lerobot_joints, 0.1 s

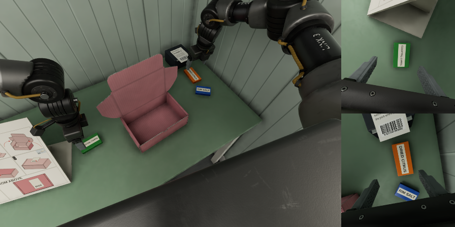R joints 91 33 -117 62 -55 9 -65, 678 -368 125, 21 5 -98, 15 -99 -2, 87. L joints 98 19 -123 110 -69 -5 95, 471 210 125, 4 18 -98, 99 9 6, 88. Torso joints 786. Base. Head -20 58. Camera 115 -23 688, 50 -18 -85, -35 -94 0
{"right_j1.pos": 91.1, "right_j2.pos": 32.7, "right_j3.pos": -116.8, "right_j4.pos": 61.6, "right_j5.pos": -55.2, "right_j6.pos": 8.8, "right_j7.pos": -64.6, "right_grip.pos": 79, "left_j1.pos": 98.3, "left_j2.pos": 18.6, "left_j3.pos": -123.1, "left_j4.pos": 110.2, "left_j5.pos": -68.9, "left_j6.pos": -5.0, "left_j7.pos": 94.6, "left_grip.pos": 80, "t1.pos": 786.1, "forward.pos": 0.0, "left.pos": 0.0, "turn_left.pos": 0.0, "pan.pos": -20.3, "tilt.pos": 57.9}

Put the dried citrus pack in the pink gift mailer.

{"right_j1.pos": 86.4, "right_j2.pos": 24.5, "right_j3.pos": -120.6, "right_j4.pos": 42.7, "right_j5.pos": -54.6, "right_j6.pos": 17.3, "right_j7.pos": -69.9, "right_grip.pos": 79, "left_j1.pos": 98.0, "left_j2.pos": 19.3, "left_j3.pos": -122.0, "left_j4.pos": 102.6, "left_j5.pos": -69.7, "left_j6.pos": 1.9, "left_j7.pos": 95.9, "left_grip.pos": 80, "t1.pos": 785.9, "forward.pos": 0.1, "left.pos": 0.0, "turn_left.pos": 0.0, "pan.pos": -20.2, "tilt.pos": 57.9}
